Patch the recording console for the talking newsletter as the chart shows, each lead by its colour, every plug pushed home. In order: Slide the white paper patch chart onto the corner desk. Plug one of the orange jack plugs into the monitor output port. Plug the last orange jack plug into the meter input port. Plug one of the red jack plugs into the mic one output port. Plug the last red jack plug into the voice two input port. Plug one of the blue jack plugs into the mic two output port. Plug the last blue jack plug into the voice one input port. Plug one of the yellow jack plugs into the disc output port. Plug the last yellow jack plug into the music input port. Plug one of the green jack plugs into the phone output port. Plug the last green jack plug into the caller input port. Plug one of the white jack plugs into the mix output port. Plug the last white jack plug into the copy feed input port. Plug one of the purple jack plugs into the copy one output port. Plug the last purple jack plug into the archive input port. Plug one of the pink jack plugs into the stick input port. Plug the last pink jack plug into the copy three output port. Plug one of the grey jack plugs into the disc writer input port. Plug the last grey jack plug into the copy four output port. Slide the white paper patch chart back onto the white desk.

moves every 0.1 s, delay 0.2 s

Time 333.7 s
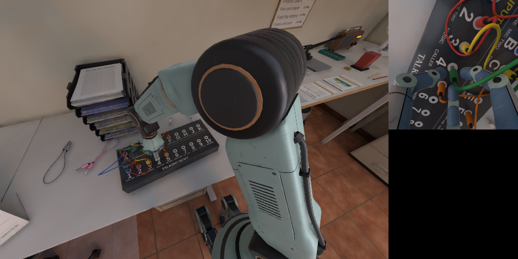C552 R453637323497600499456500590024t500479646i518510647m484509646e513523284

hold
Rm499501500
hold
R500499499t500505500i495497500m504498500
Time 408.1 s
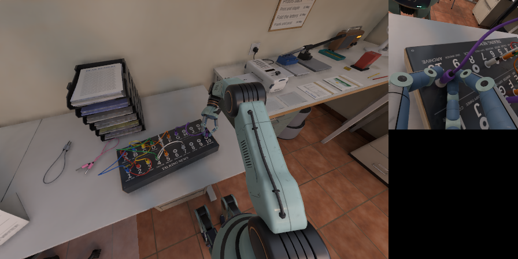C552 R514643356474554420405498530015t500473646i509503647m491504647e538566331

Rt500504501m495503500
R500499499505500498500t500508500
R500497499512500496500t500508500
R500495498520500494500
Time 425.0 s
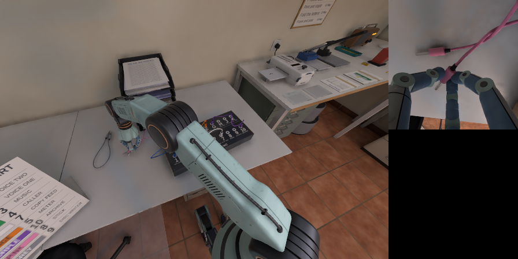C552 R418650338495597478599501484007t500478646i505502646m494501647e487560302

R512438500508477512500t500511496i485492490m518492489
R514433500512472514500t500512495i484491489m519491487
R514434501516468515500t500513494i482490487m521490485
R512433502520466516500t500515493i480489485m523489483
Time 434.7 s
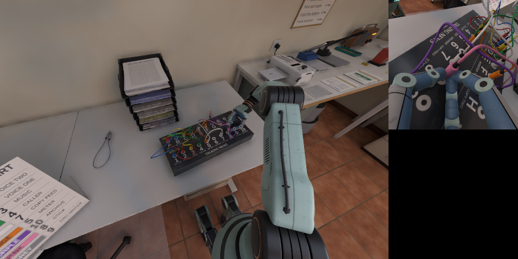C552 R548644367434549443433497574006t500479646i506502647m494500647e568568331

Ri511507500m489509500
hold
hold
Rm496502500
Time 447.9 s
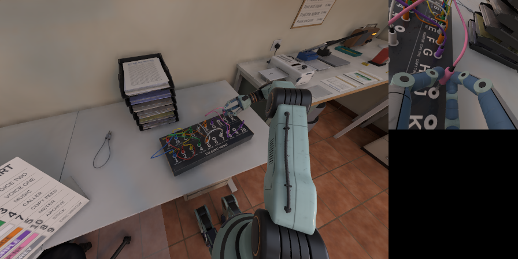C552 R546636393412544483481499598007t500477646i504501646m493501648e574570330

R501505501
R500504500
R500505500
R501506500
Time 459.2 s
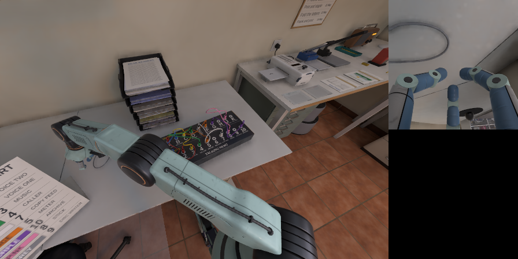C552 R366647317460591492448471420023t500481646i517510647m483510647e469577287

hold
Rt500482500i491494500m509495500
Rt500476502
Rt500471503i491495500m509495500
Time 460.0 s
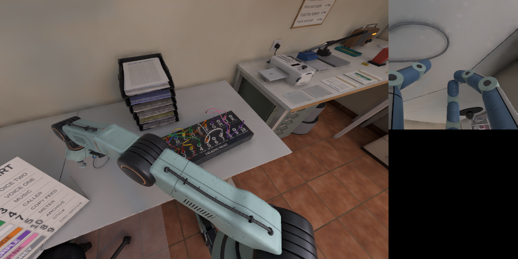C552 R366647317460591492448471420033t500445649i507504647m492504647e469576287

hold
hold
R500510501
R500520501
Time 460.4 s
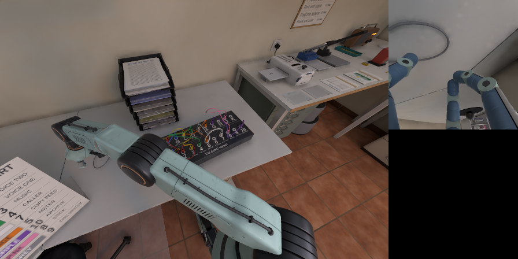C552 R366647317460591492448471420039t500435647i507504647m492504647e469576287

R500522500
R500518500
R500514500
R500510500
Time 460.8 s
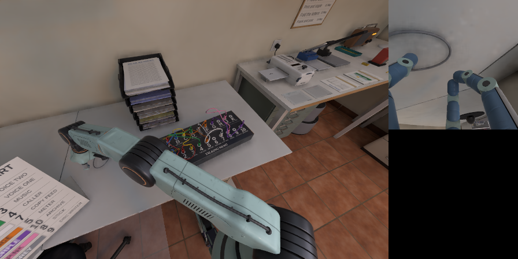C552 R366655317460591492448471420039t500435647i507504647m492504647e469580288

R500505500
R501504499t500499500
R507504493499499499500t500494500
R515503486t500491500
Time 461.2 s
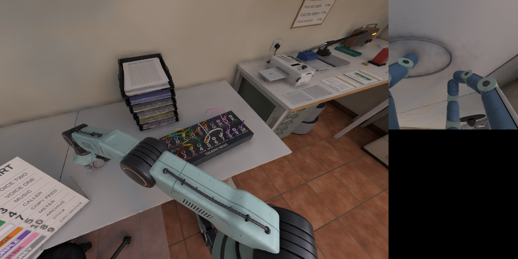C552 R365658317460591493448471419039t500435647i507504647m492504647e468581288

R519503482498499499500
R520504482t500491500
R520504483498499498500t500495500
R521505482t500499500
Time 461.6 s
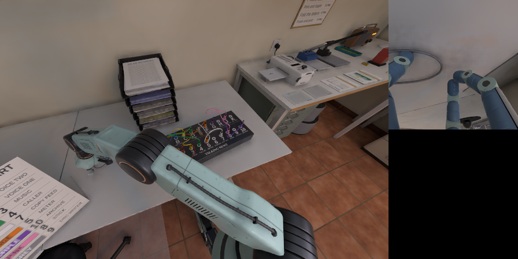C552 R372657311461592492450472418044t500427647i507504647m492504647e472568286

R520505482497500499500t500506500
R520504482496500499500t500513500
R520504482496499498500t500517499
R520504482t500517499
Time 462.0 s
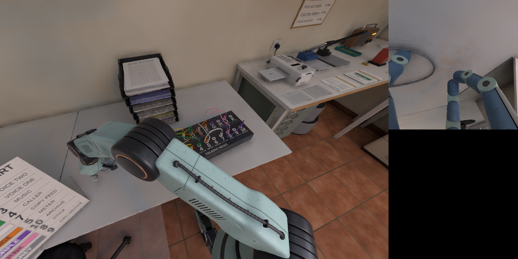C552 R381658304463592491450472418043t500429646i507504647m492504647e476557285

R519502483497499499500t500510500
R519501483t500498502
R519500484498499499500t500493502
R518501485t500489501
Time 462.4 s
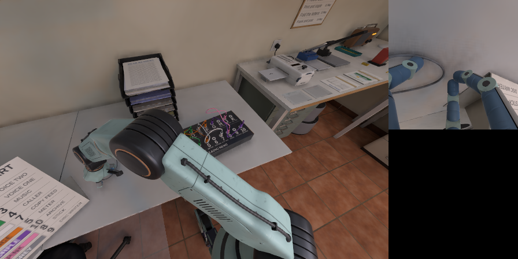C552 R389658296464593488451471418033t500444646i507504647m492504647e480550283

R512502490t500485499
Rt500482497
Rt500480496
Rt500480495
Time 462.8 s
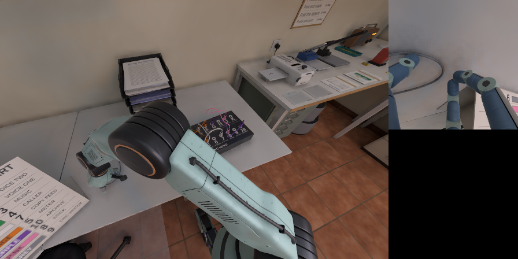C552 R394658292465593488452471417040t500434647i507504647m492504647e482546282

Rt500484495
Rt500493498
Rt500506501
Rt500518504
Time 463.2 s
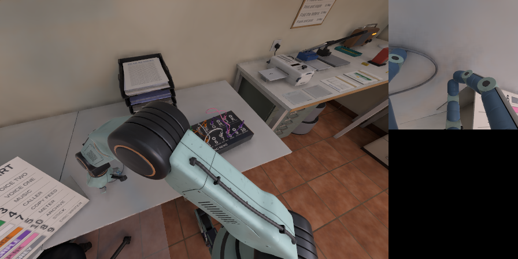C552 R394658292466593488451471417050t500419643i507504647m492504647e482546282

R502503498498499500500t500528504
R509503491t500534504
R515503485498499500500t500529502
R519502483498499499500t500510502
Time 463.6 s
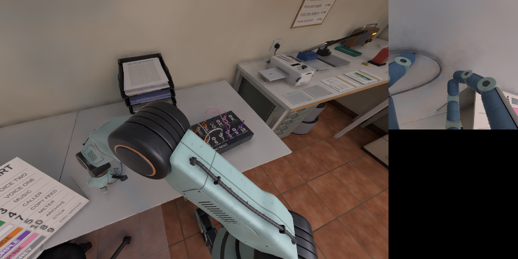C552 R396658291466593487452472417034t500443648i507504647m492504647e483545281

R517498486498499499500t500485501
R509491493t500479499
R502484498t500470495
R500475500t500484496
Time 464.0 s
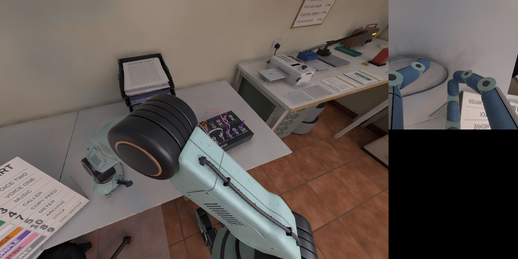C552 R402657285467593485453470417034t500443649i507504647m492504647e486540280

R500468500t500497498
R500467500t500506501
R500473500t500507501
R500485500
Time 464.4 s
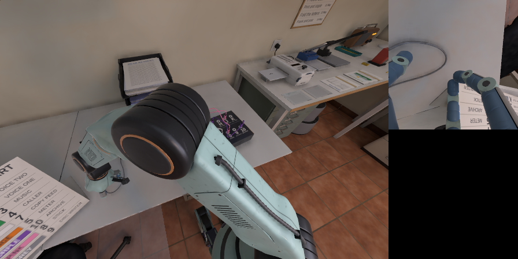C552 R402644285467593485453470417042t500431646i507504647m492504647e491534278

hold
R499500500
hold
R499496503t500515500i510505500m491505500
R498485511500502499500t500519500
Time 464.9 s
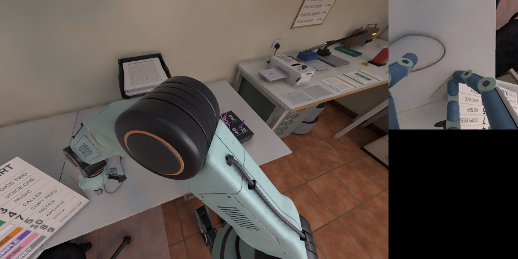C552 R402640285468593485453470417039t500434647i507504647m492504647e493532277

R496480524501506497500t500517500m492505500
R493488543503514493500t500512500
R491499558504522490500t500512500
R490508561507528489500t500512500
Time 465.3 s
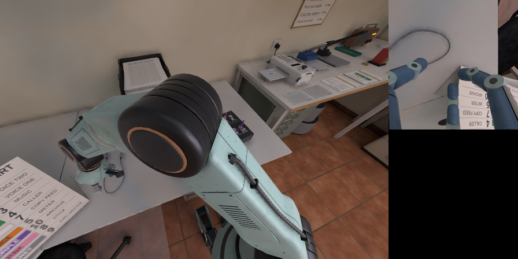C552 R401634293470595488446473420040t500453647i516509647m484509647e492534279

R490512560510531489500t500512500
R490515557512532491500t500512500
R490518553513530494500t500512500
R492521543511522496500t500510499i499500499m501499499
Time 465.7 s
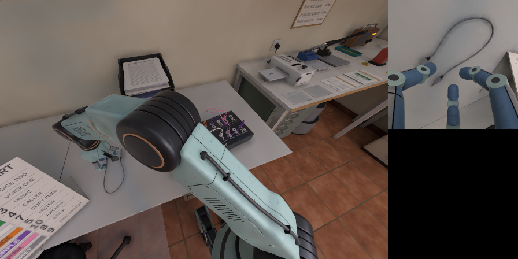C552 R398638320485598508415491448032t500467647i517509647m483510647e482548285

R495521529507514498500t500509496i487493493m512493493
R498513513504507500500t500505500i500501500m499500500
Rt500509497i489494495m510494495
R500500500t500515493i483490489m517490489
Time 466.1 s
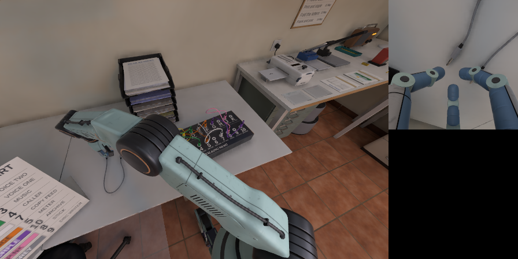C552 R395646336494597523403500474015t500480645i512507644m489507644e476562288

Rt500499501i505503502m495503502
Rt500483504i499499503m502499503
hold
Ri497499502m503499502
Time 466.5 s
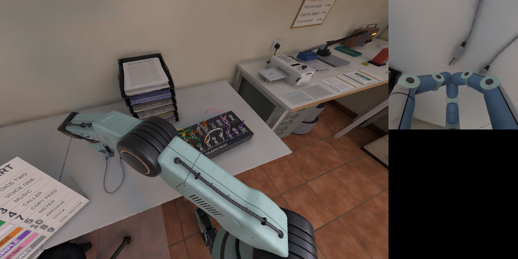C552 R395646336494597524403500475005t500486643i508504643m492504642e476561288

hold
hold
Rm500500501
hold
Rm501500500
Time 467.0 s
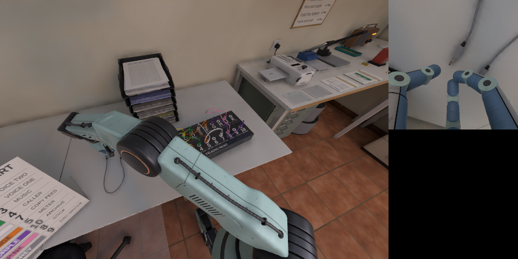C552 R395646336494597524403500475016t500470647i507504646m492504647e476561288

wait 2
R498515493500499500500
R497531487
R497539490500499500500
R498537496499499500500
R499522499
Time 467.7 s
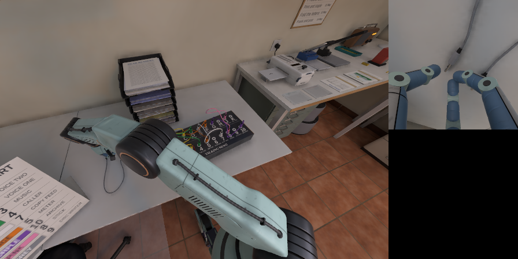C552 R394655333494597524403500474015t500470647i507504646m493504647e474565287

R500507500
R500503500i501501502
Rt500500499
Rt500505500i497498501m504498500
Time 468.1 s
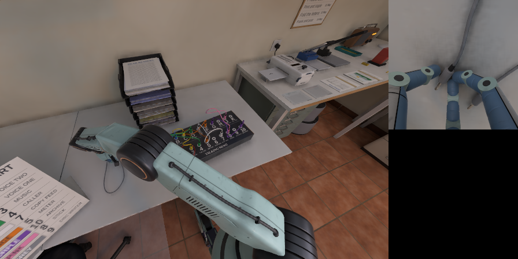C552 R394662333494597523404500473015t500470647i506503646m492504647e472568288

hold
hold
Rt500505500i499500500
Rt500504498i495498497m509497495
Rt500510495i487493491m517492489
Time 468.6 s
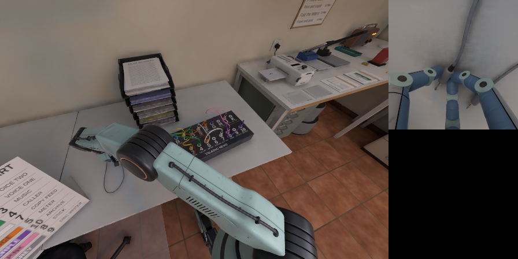C552 R394662332494597523404500473010t500474647i504502647m492503648e472568288

Rt500516493i480489485m524488483
Rt500516493i479489484m524488482
hold
hold
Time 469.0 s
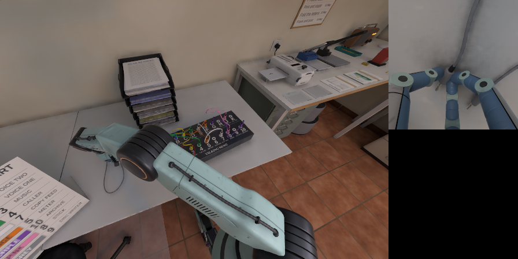C552 R394663332494597523404500473006t500477645i504501646m494501647e472568288

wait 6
R500501500
R500496500
R500490500
R500484500t500509496i485493490m518492488
R500481500
R500483500
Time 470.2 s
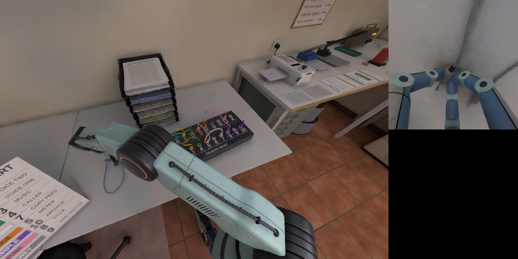C552 R394660332494597523404500473006t500477645i504501646m494501647e473566287

R500486500t500510496
R500492501
hold
hold
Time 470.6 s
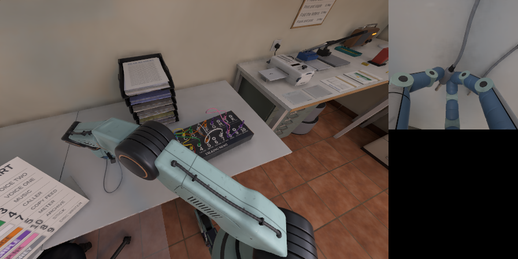C552 R394653332494597523404500473007t500477645i504501646m494501647e474563287

hold
R502484501501500502500
R503467504501499504500
R508453510501500506500
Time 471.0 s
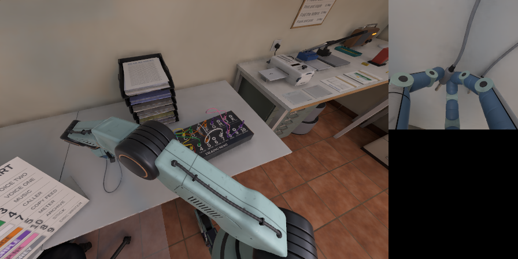C552 R394650333493597523404499473007t500477645i504501646m494501647e476561287

R512445517501502509500
R515440522500503512500
R518440526500503514500
R520441527501505516500
